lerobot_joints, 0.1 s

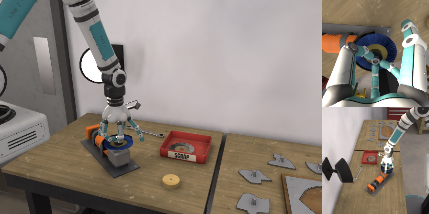R joints 11 33 125 1 23 152, 470 -77 985, 0 0 -100, -96 -28 0, 21, tips 0 -19 133, 89 -29 145, 11 15 131, -11 14 132, -89 -29 145. Torso joints 852. Base. Camera -221 -683 1480, 80 47 -37, 51 -86 0
{"j1.pos": 10.9, "j2.pos": 32.6, "j3.pos": 124.6, "j4.pos": 0.6, "j5.pos": 22.7, "j6.pos": 152.1, "grip.pos": 13, "thumb_x.pos": 0.0, "thumb_y.pos": -18.9, "thumb_z.pos": 132.6, "index_x.pos": 89.4, "index_y.pos": -28.8, "index_z.pos": 145.2, "middle_x.pos": 11.3, "middle_y.pos": 15.1, "middle_z.pos": 131.5, "ring_x.pos": -10.6, "ring_y.pos": 13.8, "ring_z.pos": 131.9, "little_x.pos": -89.3, "little_y.pos": -29.1, "little_z.pos": 145.4, "t1.pos": 852.0, "forward.pos": 0.0, "left.pos": 0.0, "turn_left.pos": 0.0}

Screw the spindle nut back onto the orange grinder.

{"j1.pos": 10.7, "j2.pos": 32.6, "j3.pos": 124.5, "j4.pos": 0.4, "j5.pos": 22.9, "j6.pos": 128.9, "grip.pos": 16, "thumb_x.pos": 0.0, "thumb_y.pos": -21.0, "thumb_z.pos": 131.8, "index_x.pos": 93.4, "index_y.pos": -29.8, "index_z.pos": 143.2, "middle_x.pos": 12.6, "middle_y.pos": 17.2, "middle_z.pos": 131.5, "ring_x.pos": -12.6, "ring_y.pos": 16.8, "ring_z.pos": 132.0, "little_x.pos": -93.3, "little_y.pos": -30.1, "little_z.pos": 143.4, "t1.pos": 852.0, "forward.pos": 0.0, "left.pos": 0.0, "turn_left.pos": 0.0}
